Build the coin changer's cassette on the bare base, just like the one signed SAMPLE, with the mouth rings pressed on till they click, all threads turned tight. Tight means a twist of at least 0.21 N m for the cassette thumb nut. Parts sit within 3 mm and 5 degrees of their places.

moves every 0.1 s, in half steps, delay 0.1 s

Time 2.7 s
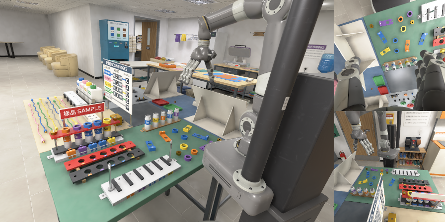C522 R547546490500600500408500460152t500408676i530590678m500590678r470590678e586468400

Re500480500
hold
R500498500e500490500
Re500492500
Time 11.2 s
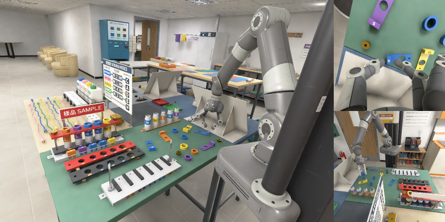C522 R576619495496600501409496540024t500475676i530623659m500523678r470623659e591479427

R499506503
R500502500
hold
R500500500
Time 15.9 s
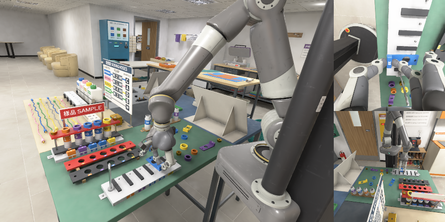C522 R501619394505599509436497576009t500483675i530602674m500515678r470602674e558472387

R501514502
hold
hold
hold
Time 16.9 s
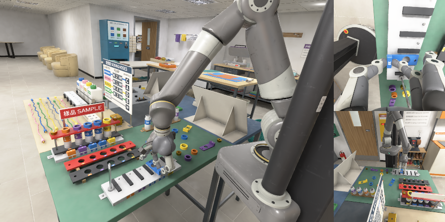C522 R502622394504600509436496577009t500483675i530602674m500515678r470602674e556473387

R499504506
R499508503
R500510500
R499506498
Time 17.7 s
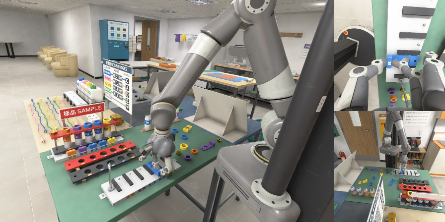C522 R501624394502600506436496576009t500483675i530602674m500515678r470602674e555474389

R502508503496500508500
R501510502
hold
R502502499
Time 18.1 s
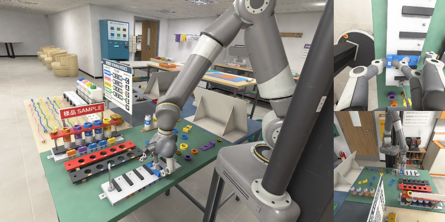C522 R502626395497600503436496576009t500483675i530602674m500515678r470602674e557473391

hold
R500500500
Rt500506498i500505497m500490496r500505497
Rt500502499i500502499m500496499r500502499
R500498500t500499500i500501500m500501500r500501500
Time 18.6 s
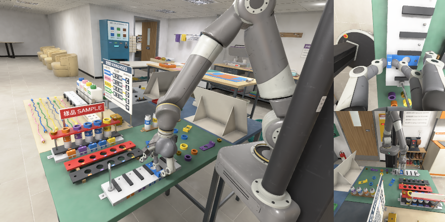C522 R502626395497600503436496576009t500483676i530602674m500515678r470602674e557473391

R500496500t500498500i500499500m500502500r500499500
R500494500t500497500m500503500
R500486500t500496500i500498502m500504500r500498502
R499476503i500504498r500504498
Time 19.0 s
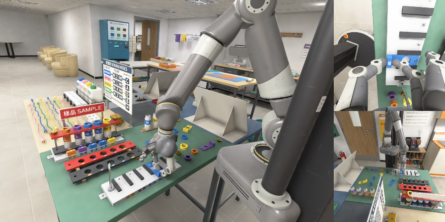C522 R502625395497600503436496577014t500480676i530601674m500517678r470601674e557473391

R496458512500504500500t500496500i500514491m500504500r500514491
R487442528500508500500i500518487m500503500r500518487
R479442559500516500500
R477452589500526500500i500510492r500510492
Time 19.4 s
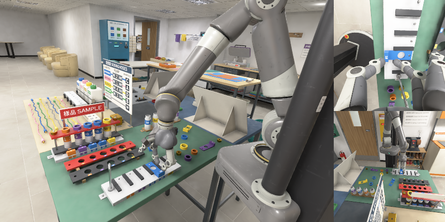C522 R500616398497600503438495578022t500476676i530612667m500522678r470613667e564470390

R486464610499532498500t500499500i500507494m500501500r500507494
R501476617499534498500i500505496r500505496
R516486619500534500500
R528494618500536500500
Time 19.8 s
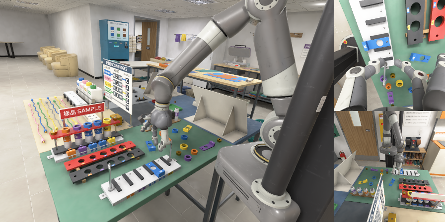C522 R497608420498600503458496590025t500475676i530623658m500523678r470623658e566470395

R538500616502536499500
R548504612502534499500
R554508611503534501500
R557510608503534501500
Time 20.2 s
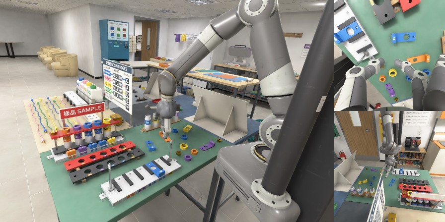C522 R507608449499600503487497599025t500475676i530625657m500523678r470625657e567473405

R562512605500532500500
R564514604500532500500
R566516603502532499500
R566516600502532499500
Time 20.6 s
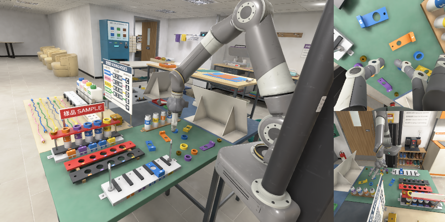C522 R519610470500600503509497600025t500475676i530625657m500523678r470625657e568476412

R566518600502532499500
R565520598502532499500
R555522586503528501500
R542520571503522501500
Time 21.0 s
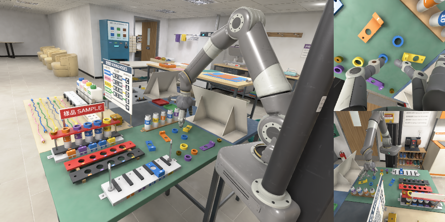C522 R533614493502600503534497594025t500475676i530625657m500523678r470625657e568482424

R528520549502514499500
R514520529500508500500
R506516513
R501510504503502501500
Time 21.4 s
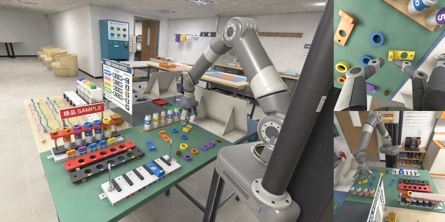C522 R540619505502600502545497589025t500475676i530625657m500523678r470625657e568488432

hold
R499502498
hold
hold
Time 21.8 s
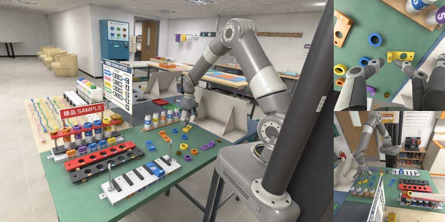C522 R540621505502600504546496589025t500475676i530625657m500523678r470625657e568488433

hold
R503512501
R507528500500498500500
R507538500
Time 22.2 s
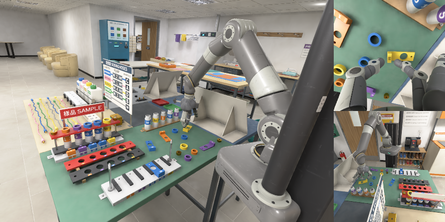C522 R540623505502600504546496589025t500475676i530625657m500523678r470625657e568489433

R504538502t500504500m500496500
R503530501t500505500m500495500
R500516500t500505500m500495500
Rt500505500m500495500
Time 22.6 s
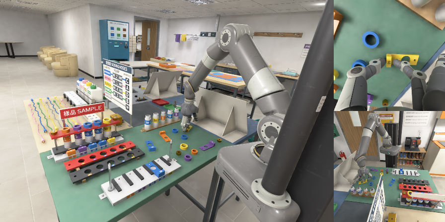C522 R541630506502600503545496589018t500478676i530625657m500520678r470625657e567492437

Rt500505500m500495500
Rt500505500m500495500
Rt500501499m500498499
R500498500t500504498i500499501m500493497r500499501
R500490500t500507497i500495504m500487495r500495504
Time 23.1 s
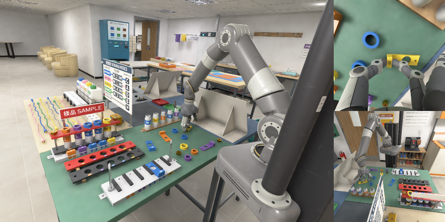C522 R541630505502600504545496589011t500482676i530625657m500516679r470625657e566493437

R498480497500498500500t500509496i500491508m500485494r500491508
R482470481500492500500
R466464463499488498500t500510496i500492506r500492506
R447466442499482498500t500509497i500492506r500492506
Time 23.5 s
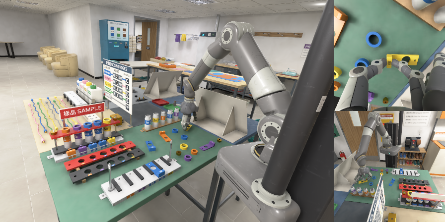C522 R539626504501600504543496590009t500483675i530617663m500515678r470617663e567490434

R432470425499476498500i500492505r500492505
R427476414498472497500i500493505r500493505
R425482408499472496500
R427486404498472497500i500495503r500495503
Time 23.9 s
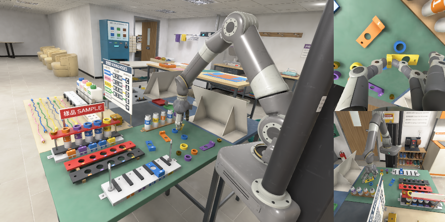C522 R526619488502600504527496596009t500483675i530608670m500515678r470608670e563484424

R431486402498470497500i500500499r500500499
R435488402499470498500
R439492397499468498500i500498501r500498501
R445494395499468496500i500493504r500493504
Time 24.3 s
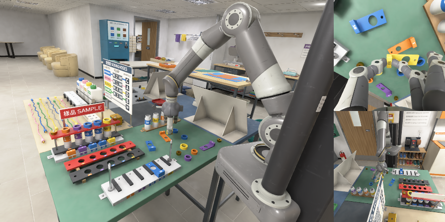C522 R509616463504600504501496600009t500483675i530606671m500515678r470606671e559479411

R451494393499468496500
R461496389499466498500
R470498386499464498500
R484500386501462497500
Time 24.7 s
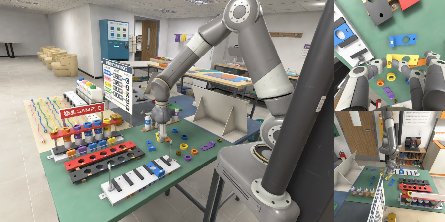C522 R500615442505600505478496597009t500483675i530599675m500515678r470599675e557476403

R498502384499462496500
R521506390501464497500
R542510400501464497500
R551514421501470497500
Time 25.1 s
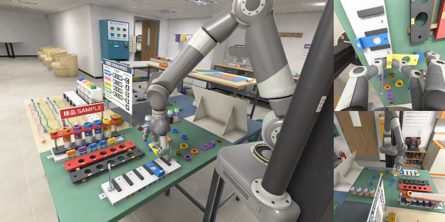C522 R500616416505600508451496587009t500483675i530599675m500515678r470599675e559473393

R553516446501478497500
R538522470499488498500
R522522486497494499500
R509518496
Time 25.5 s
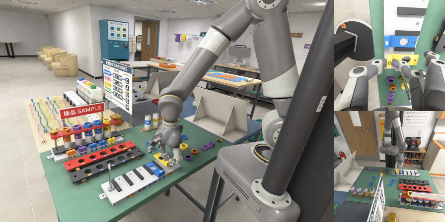C522 R510620403505599510436495577009t500483675i530599675m500515678r470599675e563470388

R503512501500500500500
hold
hold
hold
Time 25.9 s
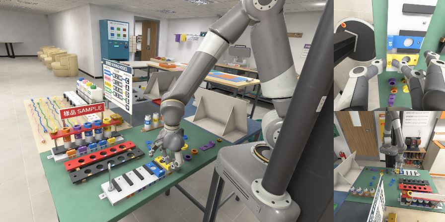C522 R511623403505599510435496576009t500483675i530599675m500515678r470599675e561471389

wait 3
R500500500
hold
hold
R500502500
R500506500
R499508498
R496506498498500501500
R499502498495500503500
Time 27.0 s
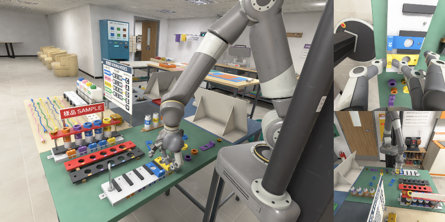C522 R511624403505599510435496576009t500483675i530599675m500515678r470599675e560471389

R504502502491500508500
R505504504492500513500
R504508502
R501510502498500504500
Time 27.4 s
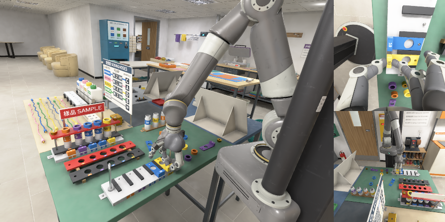C522 R511625403500600505436496576009t500483675i530599675m500515678r470599675e562471391

R501510502498500504500
hold
hold
hold
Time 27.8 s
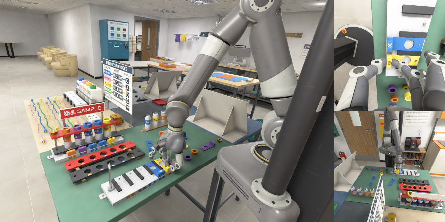C522 R511626403497600503436495576009t500483675i530599675m500514678r470599675e562471393

R500500500t500507498i500499500m500489496r500499500
R500498500t500502499m500496499
R500496500t500499500i500501500m500501500r500501500
R500494500t500498500i500501500m500502500r500501500
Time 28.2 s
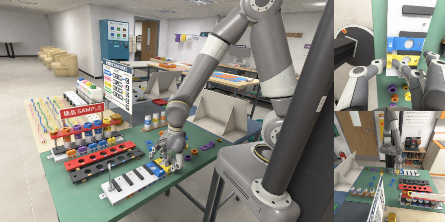C522 R511626403497600503436496576010t500482676i530598675m500515678r470598675e562471392

R500486500t500497500m500503500
R500474500t500500499m500499500
R506452501500498500500t500496500i500501499m500504500r500501499
R514432503500492500500t500495500i500513492m500505500r500513492
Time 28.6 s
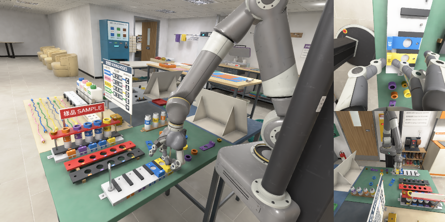C522 R511622403497600503435495576014t500480675i530599675m500517678r470599675e565470391

R529420512500480500500i500516490r500516490
R548420526499468498500i500516489m500503500r500516489
R560440544499460498500i500514490r500514490
R563462559499456498500i500510492r500510492
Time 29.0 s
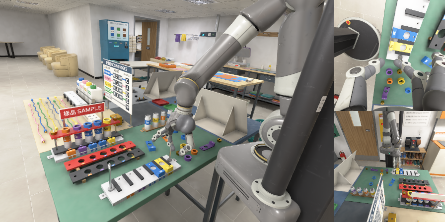C522 R519605407496600503423495563024t500475676i530615665m500522678r470615665e583464382

R566482571501454497500i500507494r500507494
R567496580501454497500
R571504585501452497500
R571512590501452497500i500501499r500501499
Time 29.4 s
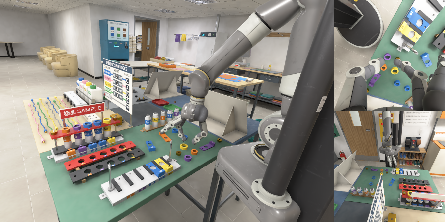C522 R534601424495600501405495532024t500475676i530624658m500523678r470624658e591463378

R572518591501452497500
R574522590502454499500
R576526586502452499500
R577530584502452499500
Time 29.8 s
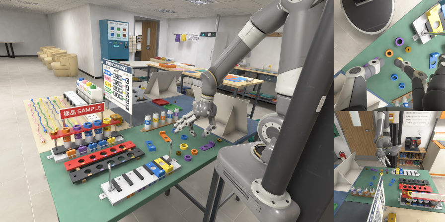C522 R550605444495600499400495495024t500475676i530624657m500523678r470624657e590464386

R576534579502452499500
R577536576503450498500
R571534564503454498500
R561532549502460499500
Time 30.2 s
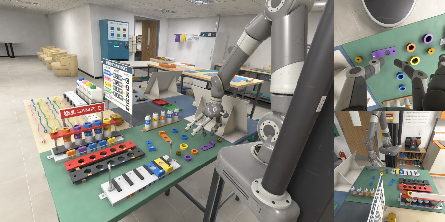C522 R567613461496600498409495458024t500475676i530624657m500523678r470624657e588467401

R547528531502470499500
R530526516502482499500
R514522507502490499500
R504514502
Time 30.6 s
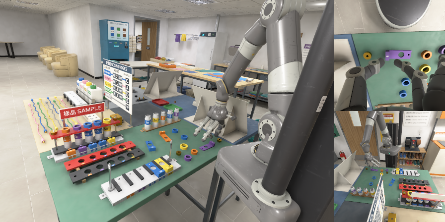C522 R576619467496600497419495441024t500475676i530624657m500523678r470624657e590470411

R500506500
hold
hold
hold
hold
